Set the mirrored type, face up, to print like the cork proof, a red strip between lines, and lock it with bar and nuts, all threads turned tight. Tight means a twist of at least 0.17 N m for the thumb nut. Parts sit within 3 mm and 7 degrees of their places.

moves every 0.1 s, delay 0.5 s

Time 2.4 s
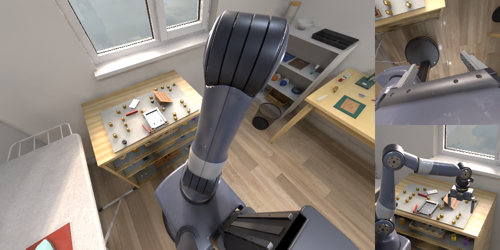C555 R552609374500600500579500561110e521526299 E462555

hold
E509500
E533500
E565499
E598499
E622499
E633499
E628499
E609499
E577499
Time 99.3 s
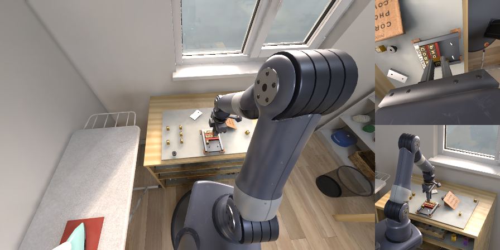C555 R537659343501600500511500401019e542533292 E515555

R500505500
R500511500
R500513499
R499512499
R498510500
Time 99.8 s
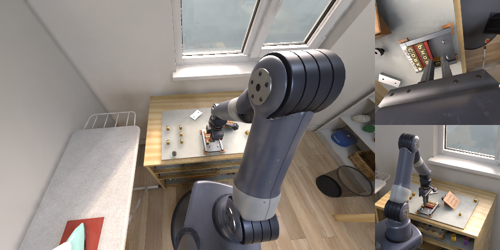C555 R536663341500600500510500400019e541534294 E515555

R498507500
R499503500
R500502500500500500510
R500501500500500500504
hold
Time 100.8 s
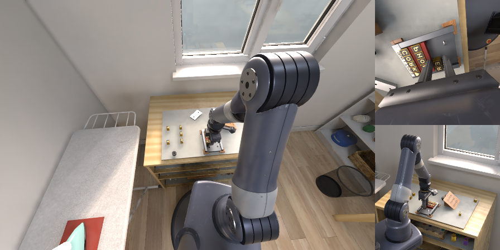C555 R535671341500600500510500400023e540538300 E515555

R502492499
R512489502500499500500
R524490506500497500500
R539495511500494500500
R551499515500491500507
R559502517500490500500
R562502517500490500500
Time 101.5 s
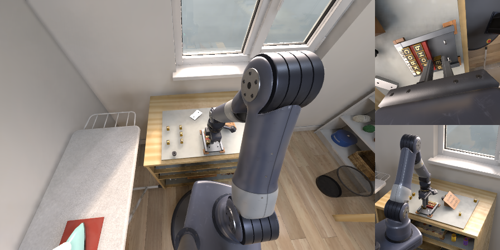C555 R537668342500600500510500401023e541536298 E515555

R564502517500490500500
R562502518500490499500
R556503516500491499500
R546503513500493499500
R533504509501495499500
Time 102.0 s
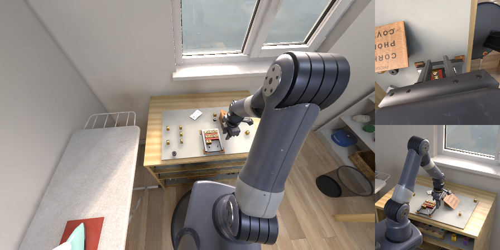C555 R564668350499600500525500403030e555539302 E515555

R520505505501497500500
R509503502
hold
hold
hold
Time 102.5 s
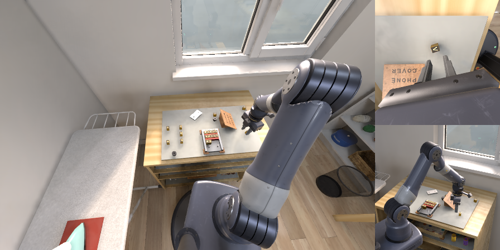C555 R591670357500600500539500408030e569546307 E515555

hold
hold
R499499499
hold
hold
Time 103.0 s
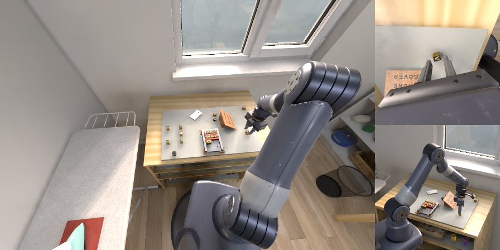C555 R593670358500600500540500408030e571547307 E515555

hold
R500505500
R500510500
R500509499
R500505499500500500482
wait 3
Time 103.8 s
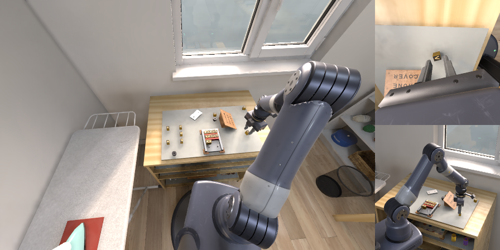C555 R593672358500600500540500408030e571548309 E515555

hold
R500494499
R499488499500498500491
R493481497500490500500
R486477494500480500500
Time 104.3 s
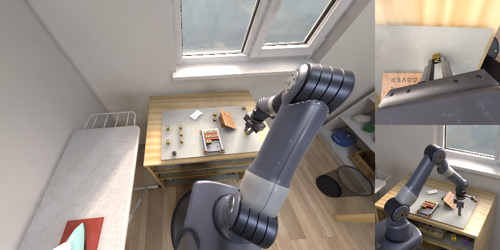C555 R593674358500600500540500408019e572549309 E515555

R476481491500464500500
R467490488500450500500
R463496488500444500500
R462497487500442500500
R462497487500442500500
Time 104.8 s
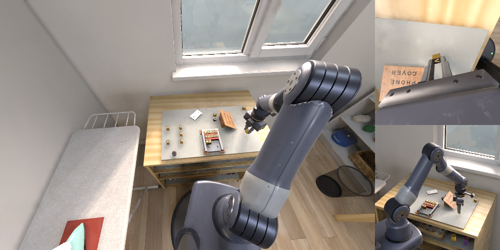C555 R590667357500600500554500416019e568545305 E515555

R462497487500442501500
R462497487500441501500
R463497487500442500500
R463497487500442500500
R463497487500442501500
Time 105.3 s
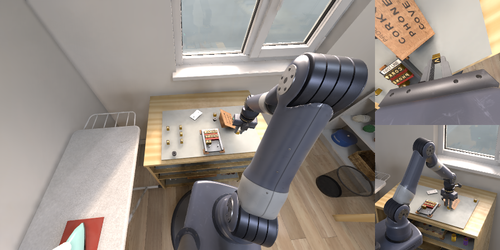C555 R571664351501600500600499502019e558538300 E515555

R466497488500447501500
R471499490500454500500
R479501493500467500500
R487503496500480501500
R495502497500490501500
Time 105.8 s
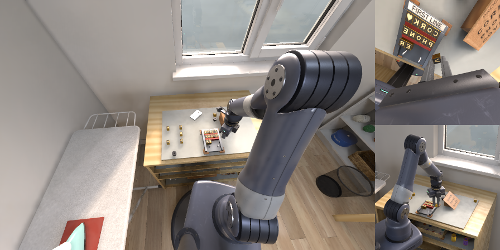C555 R550662344500600500543500590019e548535295 E515555

hold
hold
hold
hold
hold
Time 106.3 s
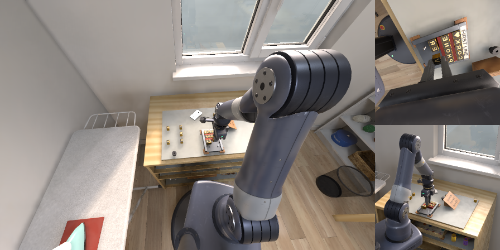C555 R540663341500600500491500600019e543534294 E515555

R501500500
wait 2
R501499499
hold
R501500499
R500505499
R500511500
R500513500
R499512500
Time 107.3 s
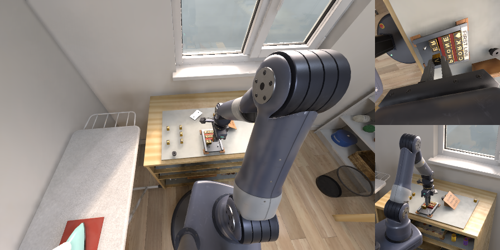C555 R540663341500600500490500600019e543534294 E515555

R498510499
R498507500
R499504500
R500502500500500500510
R500500499500500500504
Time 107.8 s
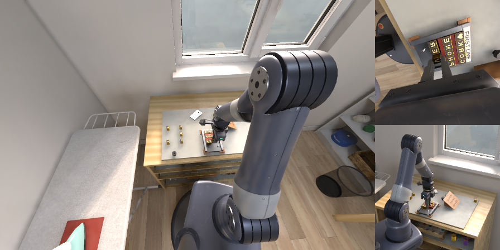C555 R540669341500600500491500600019e543537298 E515555

hold
hold
hold
hold
hold
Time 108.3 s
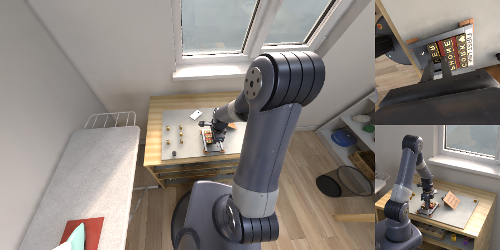C555 R539671341500600500491500600027e542538300 E515555

R500496500
R500492501
R502492508
R504495517
R505498529500501500500
R507499539500502500503
R509499550
R509499557500502500500
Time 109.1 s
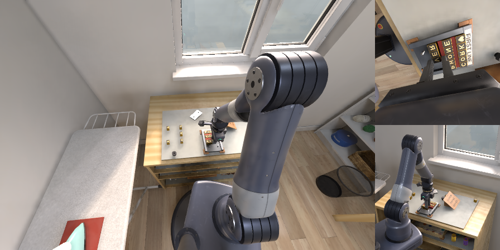C555 R539669342500600500491500600023e543537299 E515555

R510500561
R510500560501502500500
R510499557501502500500
R509499551
R507499538501501500500
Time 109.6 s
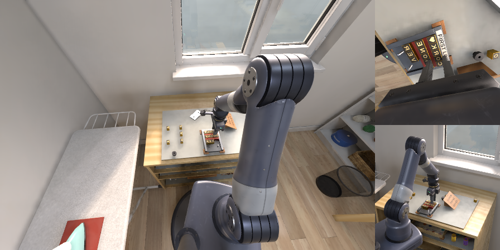C555 R543668363500600499493501600026e544545311 E515555

R504499523
R501498510
hold
hold
hold
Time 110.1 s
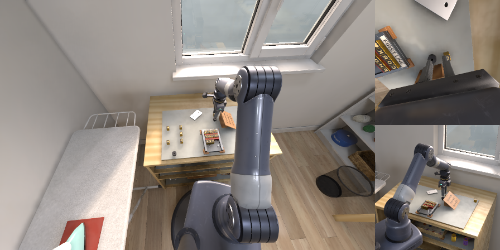C555 R548668393500600499496501600026e547561325 E515555

R501503497
R501507495
R502511494
R502513493
R501511495
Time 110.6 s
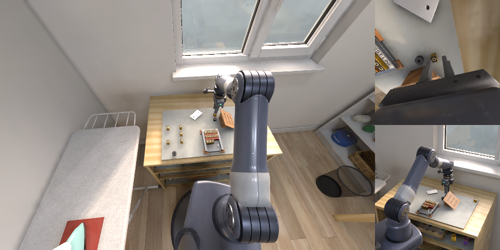C555 R548668397500600500496500600026e547563326 E515555

R500506497
hold
hold
R501498499500500500483
hold
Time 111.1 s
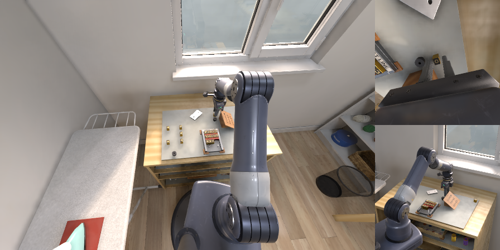C555 R549674395500600500496500600026e547564327 E515555

hold
R500499499
hold
R500499499500500500493
hold
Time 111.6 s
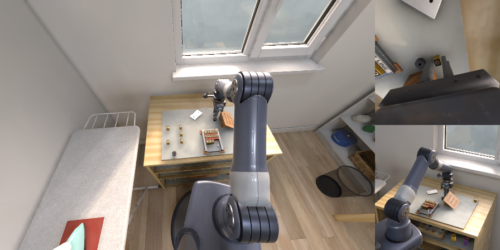C555 R549675395500600500496500600016e547564327 E515555

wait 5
R500497499
R499495498
R494496497
R489499497
R489501497
R492501497
R496501498
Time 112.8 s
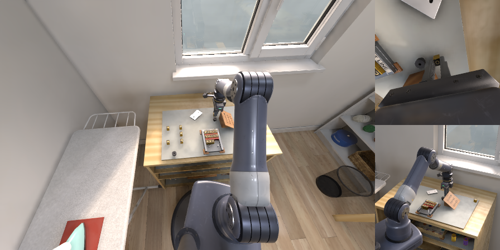C555 R548674395500600499496501600015e547564327 E515555

R499501499501500500510
R500500499501500500507
R500499499500500500500
hold
hold
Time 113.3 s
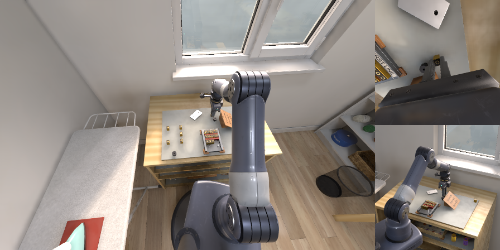C555 R544674394500600499496501600015e545563327 E515555

hold
R501494499
R501489499500501500500
R501490499500507500500
R500493499500514500500
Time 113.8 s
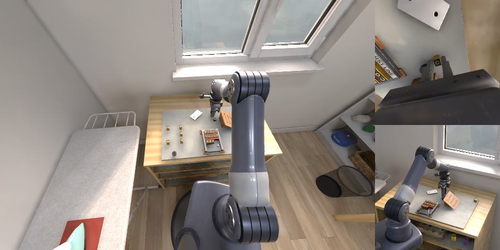C555 R544675394500600500496500600022e545564327 E515555

R500494499500523500500
R500493500500531500508
R500492500500541500500
R501491500500549500500
R501490500500552500500
R500491500500552500500
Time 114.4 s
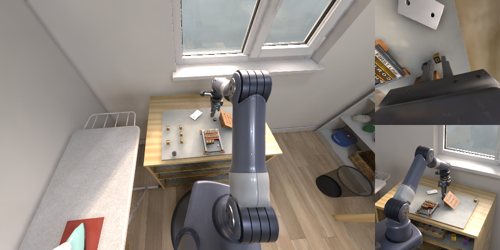C555 R544671394500600500511500599022e545562325 E515555

R500496500501550500500
R500501501501545500500
R500508500500530500500
R500513499500515500500
R501509499500505500500
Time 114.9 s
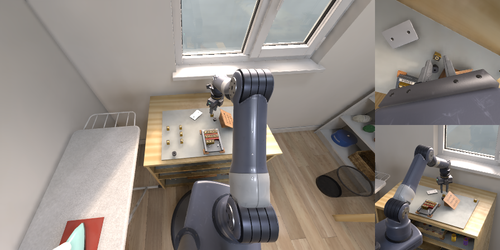C555 R544667395500600499582500558030e545560324 E515555

R501502499
hold
R500499499500500500500
hold
R500500499
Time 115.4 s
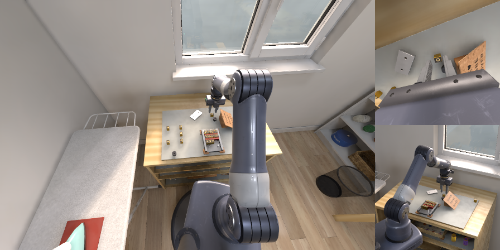C555 R543670395500600500600500504030e545562326 E515555

R501505499
R501509499
R500508499
R500505498500500500482
hold
hold
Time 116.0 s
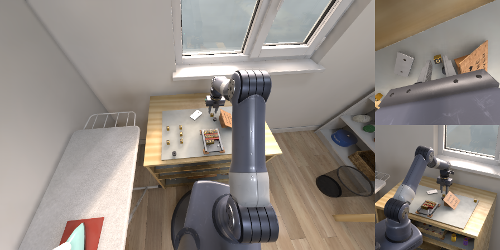C555 R543671395500600500600500504030e545563326 E515555

hold
R500498499
R500494499500500500491
R501488498
R501481493501505500500
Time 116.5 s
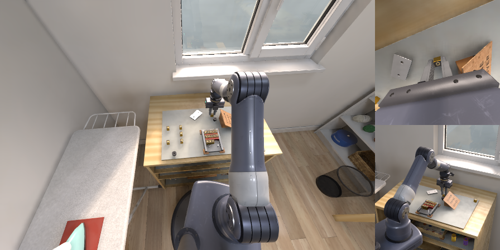C555 R543674395500600500600500504019e544564327 E515555

R501477484500512500500
R501480467500525500500
R501487452500538500500
R501491443500546500500
R501493440499548501500
R502494439499549501500
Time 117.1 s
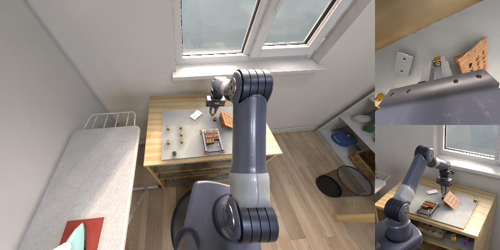C555 R544667392501600500600499495019e545558323 E515555

R502495441500548500500
R501496446500543499500
R501498453499538500500
R501502467499527500500
R501506481500515500500
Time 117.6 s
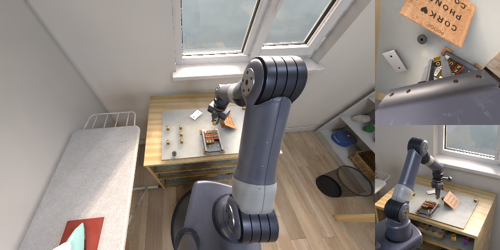C555 R544662363500600500564500423019e545541305 E515555

R500505492500506500500
R501501498
hold
hold
hold
